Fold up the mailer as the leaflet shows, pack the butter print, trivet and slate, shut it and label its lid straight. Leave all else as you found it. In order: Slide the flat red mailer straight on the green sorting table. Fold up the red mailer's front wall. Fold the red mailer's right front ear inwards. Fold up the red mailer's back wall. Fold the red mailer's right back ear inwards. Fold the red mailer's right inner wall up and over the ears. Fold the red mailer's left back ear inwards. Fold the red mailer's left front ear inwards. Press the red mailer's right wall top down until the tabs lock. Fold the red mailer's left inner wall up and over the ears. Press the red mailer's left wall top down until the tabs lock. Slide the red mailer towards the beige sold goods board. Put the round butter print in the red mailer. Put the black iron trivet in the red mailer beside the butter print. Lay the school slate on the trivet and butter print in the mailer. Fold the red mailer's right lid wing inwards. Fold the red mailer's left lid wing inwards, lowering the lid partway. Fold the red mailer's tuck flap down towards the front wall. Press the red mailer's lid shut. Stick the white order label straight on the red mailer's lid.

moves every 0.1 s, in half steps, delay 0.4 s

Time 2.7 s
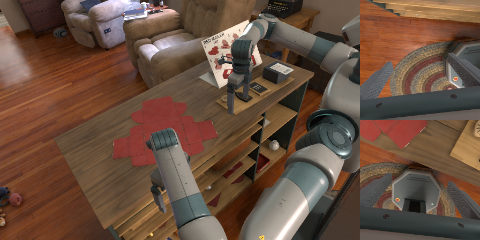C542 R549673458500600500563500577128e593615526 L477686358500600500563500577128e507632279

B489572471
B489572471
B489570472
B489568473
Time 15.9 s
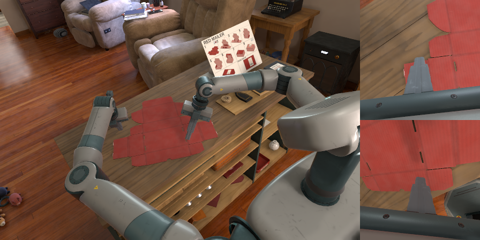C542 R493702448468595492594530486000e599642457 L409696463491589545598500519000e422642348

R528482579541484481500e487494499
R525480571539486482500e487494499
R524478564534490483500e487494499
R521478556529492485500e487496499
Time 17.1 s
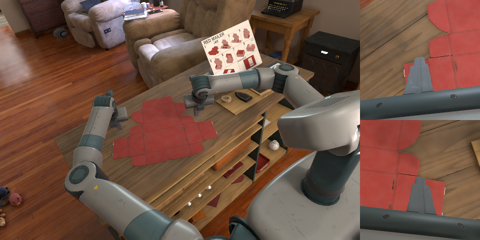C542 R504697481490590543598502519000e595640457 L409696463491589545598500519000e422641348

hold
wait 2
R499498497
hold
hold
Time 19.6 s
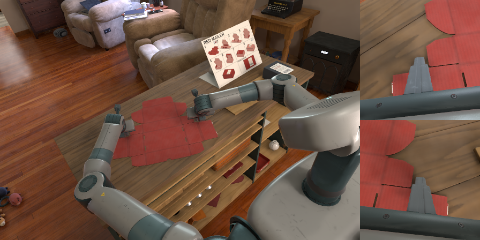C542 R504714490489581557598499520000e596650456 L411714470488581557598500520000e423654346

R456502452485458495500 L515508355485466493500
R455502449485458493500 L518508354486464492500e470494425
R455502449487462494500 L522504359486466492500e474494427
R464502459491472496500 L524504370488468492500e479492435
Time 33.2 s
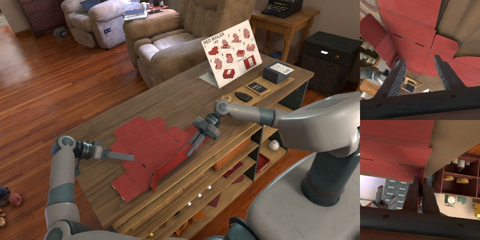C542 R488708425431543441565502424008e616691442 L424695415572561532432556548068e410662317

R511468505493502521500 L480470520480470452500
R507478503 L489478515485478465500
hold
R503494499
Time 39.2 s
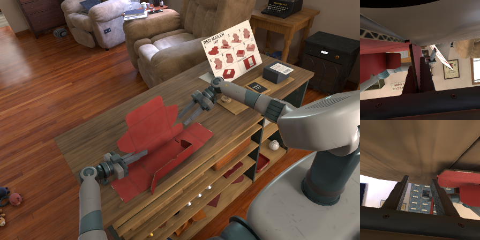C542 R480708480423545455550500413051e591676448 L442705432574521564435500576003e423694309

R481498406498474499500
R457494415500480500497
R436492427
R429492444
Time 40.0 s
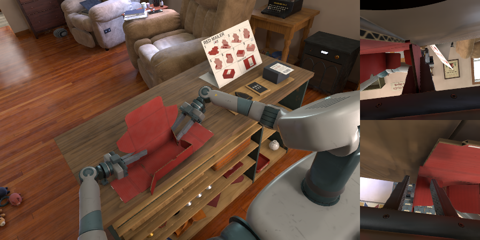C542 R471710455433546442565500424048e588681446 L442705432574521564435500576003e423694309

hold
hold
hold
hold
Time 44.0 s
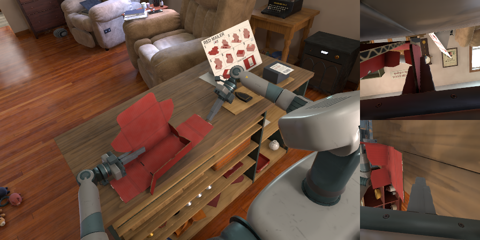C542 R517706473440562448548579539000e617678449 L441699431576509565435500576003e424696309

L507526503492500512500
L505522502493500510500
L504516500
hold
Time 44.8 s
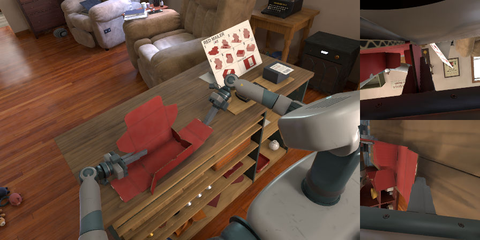C542 R510710468440562449547579540000e615681448 L442705432575520564435500576003e423694309

R502496496
hold
hold
R502498496
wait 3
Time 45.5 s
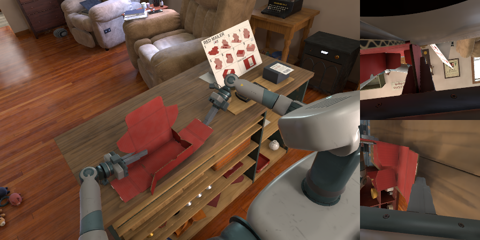C542 R511710467440562449547579540000e616681448 L443705432575520563435500576003e423694309

R492472490498500504500
R482446481496500505500
R469424471495500506500
R462422463492500507513
R454430457494498508500
R447442452493498510536
R440458444493500510500
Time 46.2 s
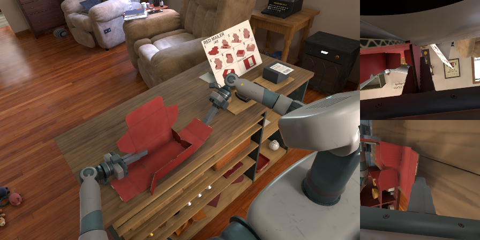C542 R509705466439560448546580539000e615680448 L443705432575520563435500576003e423694309

R435472440492500507520
R431486438493500506500
R431494438497500503510
R433504439504500495500 L500498500
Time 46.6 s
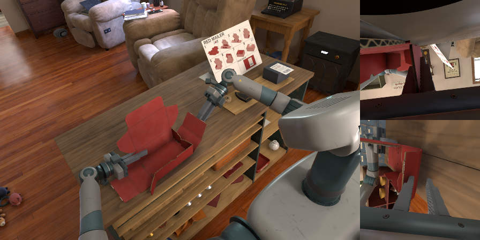C542 R502694459437556446542583537036e611679449 L443705432575521563435500576003e423694309

R438508443514500484500
R447512452523500473500
R459516464530500468500
R474520475534500465500
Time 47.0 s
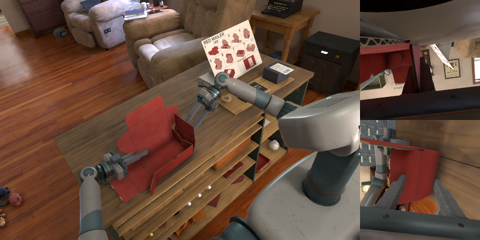C542 R492692451436552444540585534066e606681448 L443705432575521563435500576003e423694309

R485526484534500463500
R493528490533500460500
R497530497533500460497
R499530497533500460500
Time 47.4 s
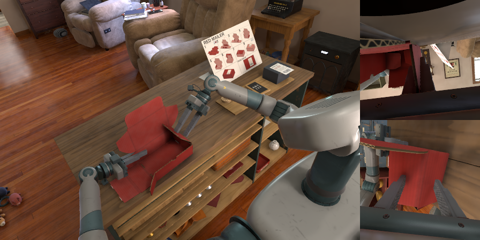C542 R482694443444567452551574544066e596675449 L442705432575520563435500576003e423694310

R504532502535500461496
R504532502535500461500
R507538503536500459492
R511542505534500458500
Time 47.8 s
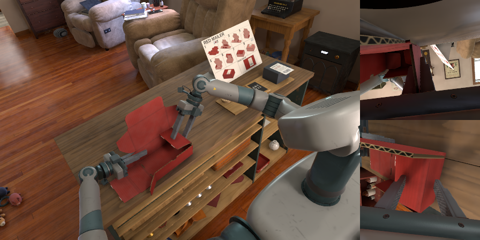C542 R480699441460585466564553556063e586666451 L442705432575521563435500576003e423694310

R516542509534500458483
R517530512531500466500
R517522512525500474493
R515512511521500479495e463472490
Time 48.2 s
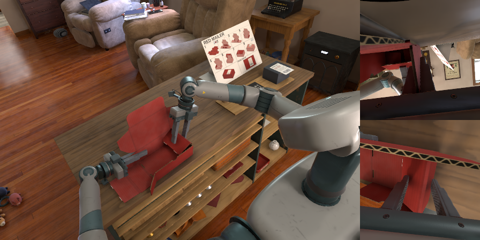C542 R481704441480596483573527563051e576659450 L442705432574522563435500576003e423694310

R515508511518500480490e465468491
R515508511516500479485e463464490
R514504508515500481490e467466490
R510502507513500486491e473468492
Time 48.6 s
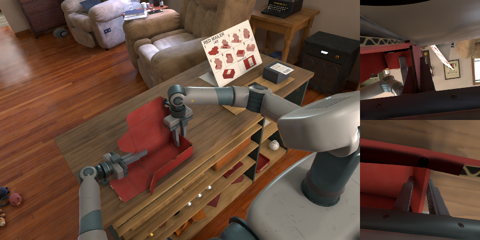C542 R482708443497600499576503565028e567654448 L442705432574521563435500576003e423694310

R509500504509500491493e486474496
R507500503503500497493e497478501
R507500503500500500493e503482503
R507502503497500503494e508486506
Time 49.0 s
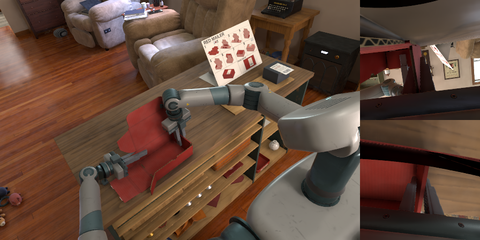C542 R484709444506600506576491565015e564650447 L442705432574521564435500576003e423694309

R507504503496500505494e515498507 L504498500499500502500
R505504502495500506495
R506502501495500506495
hold
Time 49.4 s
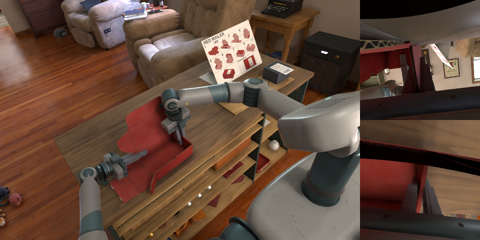C542 R484708444506600505576492565011e566646448 L442705432574520564435500576003e423694309

hold
R504498502500500500500
L499498497
hold
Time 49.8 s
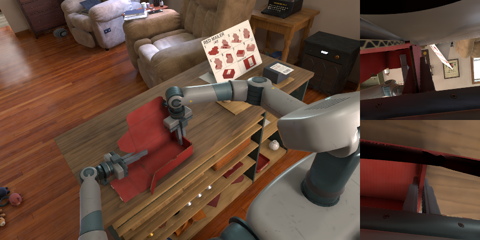C542 R484709444500600501576499565008e569647450 L443705432574521564435500576003e423694309

hold
L499498497502500501537
hold
hold
hold
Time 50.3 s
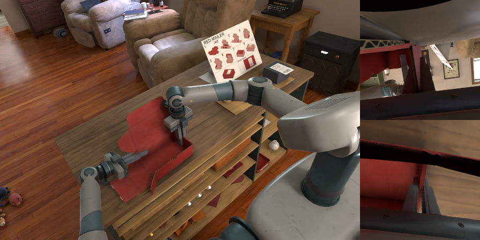C542 R484709444500600501576499565008e569646449 L443705432574521564435500576003e423694309

L498498495
L466500469495500506500e482478487
L429506439487500514500e467458467
L397508418483496519500e455444449
L383510410479492521504
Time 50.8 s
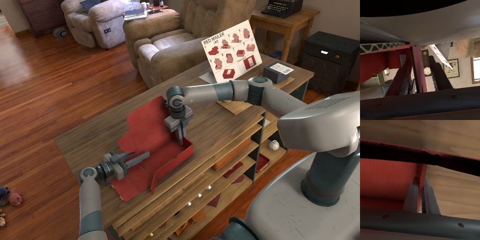C542 R484709445500600501576500565008e569647450 L442705432574521564435500576040e423694309

L374512414479486521500
L375510428479480521508
L392508473484476517500
L422506522489474510500
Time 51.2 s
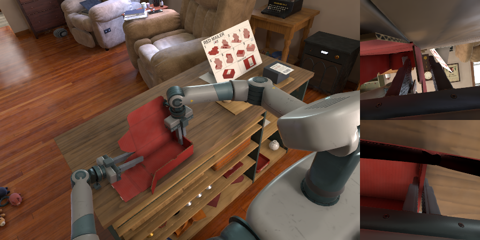C542 R484709445500600501576500565008e569646450 L431707423572530563434500575040e417687301

L484506563495480506500
L540506575
L576504541499502502500
L587502498500514500500
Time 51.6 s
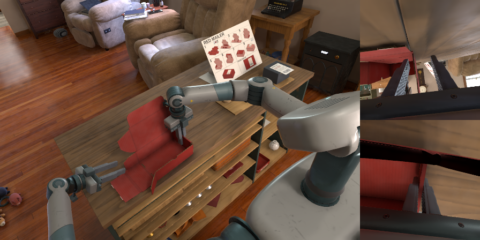C542 R484709445500600501576499565008e569647450 L411708413561543566426500568050e413681295

L591500473500522500500
L596498478500528500500
L599496503500526500500e507506527
L594494530500520500500
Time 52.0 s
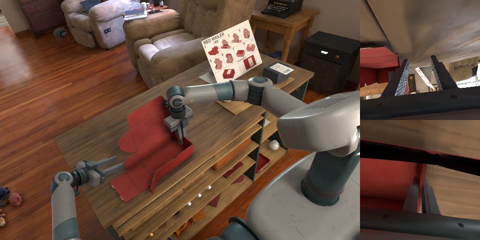C542 R484709445500600500576500565008e569647450 L416710423557546569423500564050e414683299

R503498499 L582494552
L569492562
L546492549
L524494529
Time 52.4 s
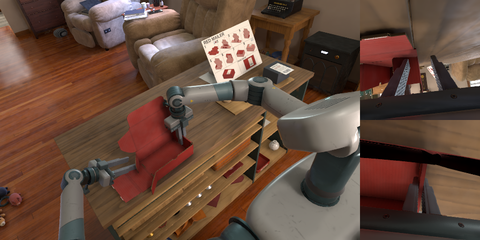C542 R484709445500600500575500566008e569647450 L431710421565546560432500574049e415684300

hold
L504498502500500500470
hold
hold
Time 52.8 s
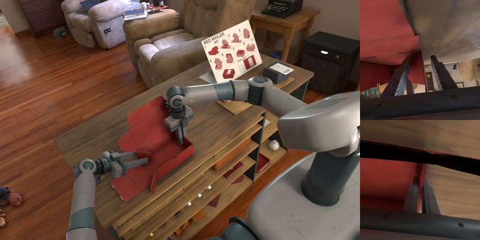C542 R484709445500600501576500565008e569647450 L441709429568546558435500576050e417685308

hold
L500496500502500501480
hold
hold
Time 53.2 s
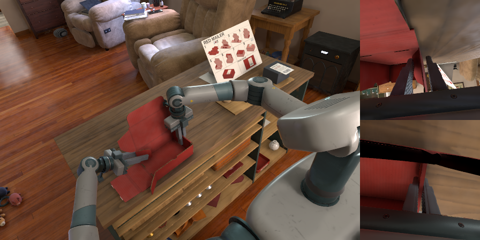C542 R484709444500600501576500565008e569647450 L441709430568546558435500576020e417685308

L502498501500498500500
hold
hold
hold
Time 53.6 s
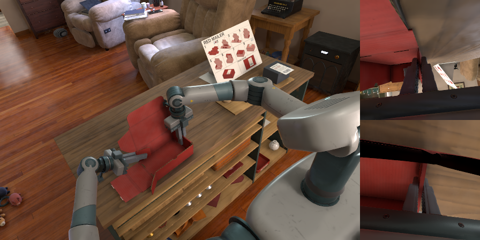C542 R484709445500600501576500565008e569647450 L441709430568546557436500577008e417685309

R503498499
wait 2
L489484475
L477472450500498500529
L457454434
L447442432501500498521
L450434440
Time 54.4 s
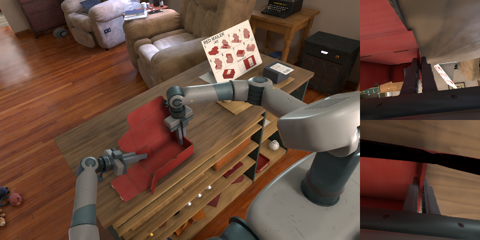C542 R484709445500600501576500565008e569647450 L441709430568546557436500577008e417685309

L462432439500500500505
L498440422
L538452401
L569466386e489478374
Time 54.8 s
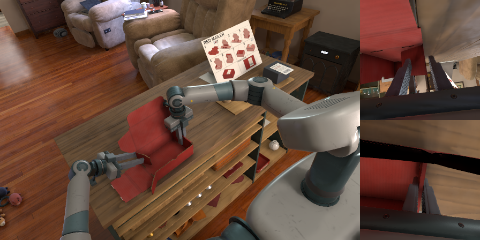C542 R484709444500600501576499565008e569647450 L434703420568546558435500576040e413681299

L585472380501500498504e494472368
L591482381
L596490381501502498500
L599496383
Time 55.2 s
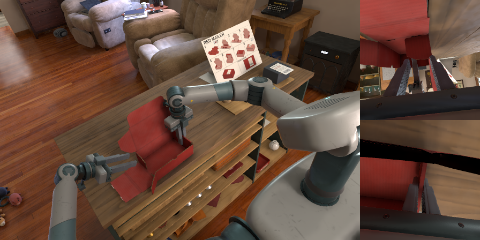C542 R484709445500600500576500565008e569647450 L433695410567546558435500576045e411677290

L598504386
L587534405
L566566431
L536596468
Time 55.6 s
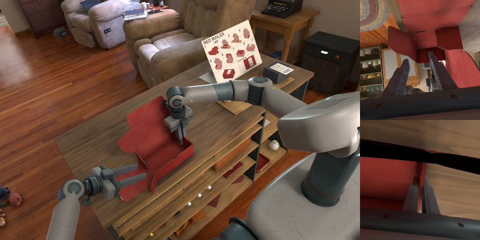C542 R484709445500600501576500565008e569647450 L448691389567546559434499575049e411670262

L506604501
L479580532
L456548553
L446518566
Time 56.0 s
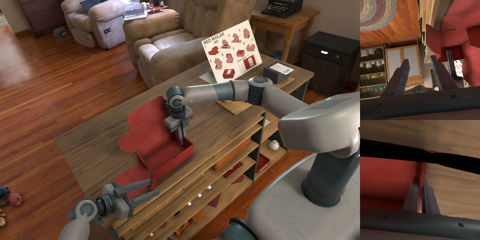C542 R485709445500600501576499565008e569647450 L460695375567545559435499576049e412665251

L445504572
L464500578
L490498585
L520496586
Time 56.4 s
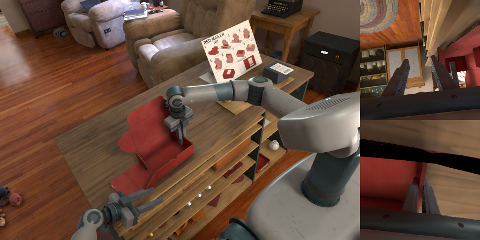C542 R484709445500600501576500565008e569647450 L457710379568545558435500576049e414675256

L545494580
L565492565
L574492551
L560492532
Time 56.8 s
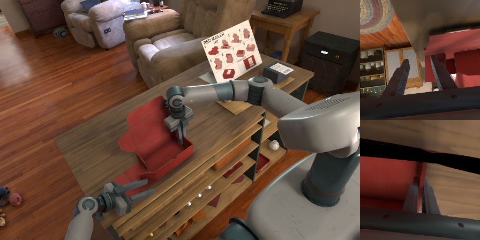C542 R484709445500600501576500565008e569647450 L451710390568545558435500576049e414680266

hold
hold
L504498500500500500471
L503498499
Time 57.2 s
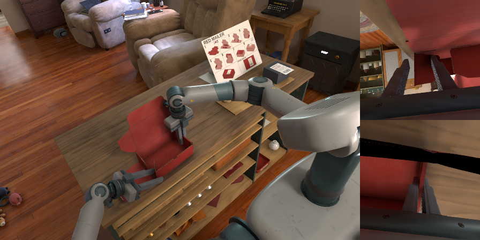C542 R484709445500600501576500566008e569647450 L461710402568545558435500576050e415685279

hold
hold
L503498499500500500497
hold
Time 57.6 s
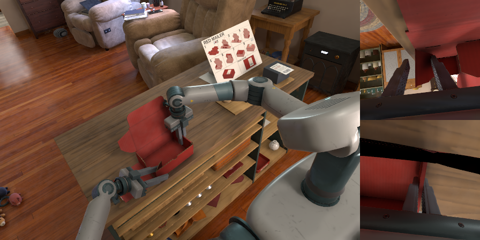C542 R484709445500600501576500566008e569647450 L463709404568545558435500576047e415685279

L503498499500500500491
L503498499500500500491
L503500499500500500495
L504500500498502499495
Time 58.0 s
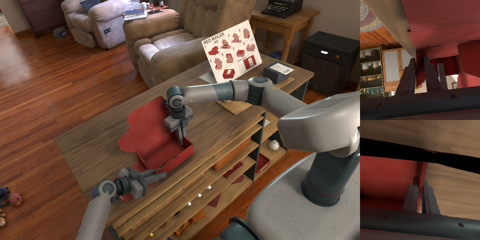C542 R484709445500600500576500565008e569647450 L464709403568545558435500576018e415686279

hold
L505500498
hold
hold
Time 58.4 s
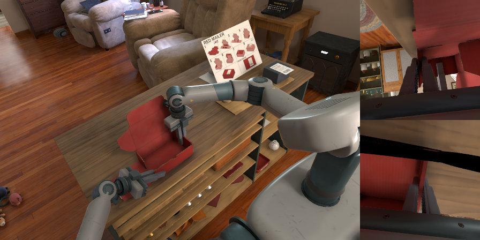C542 R485709445501600500577500564008e569647449 L463709404566545560434498575009e415685278

L480488491495504498528
L454476481495504498532
L435456468
L434444457498502499503
L444434448498502504500
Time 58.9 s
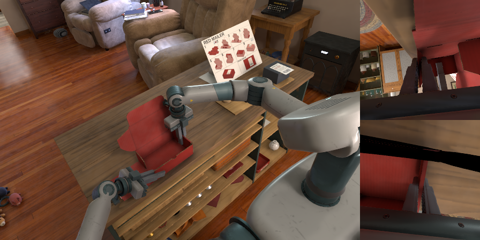C542 R484709445500600500576500565008e569647449 L463709403566545559434498575029e415685278

L458432452501506512492
L486444467503512532500
L513464486505520553491
L533480500505526566500
